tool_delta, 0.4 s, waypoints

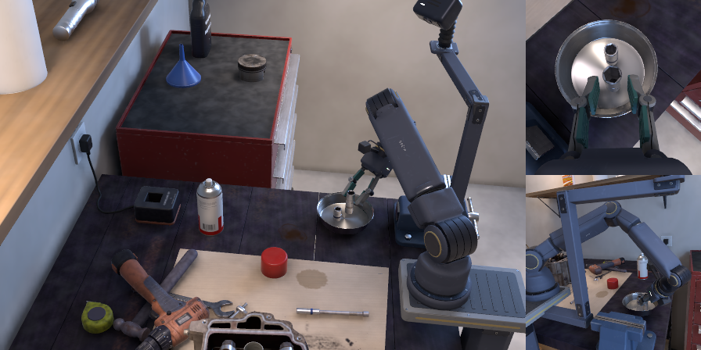R 255 1080 1327, -56 70 -45, -62 0 78, 37. Camera 2000, 1 61 80, 100 -1 0

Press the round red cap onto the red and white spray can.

R539496473507488493540
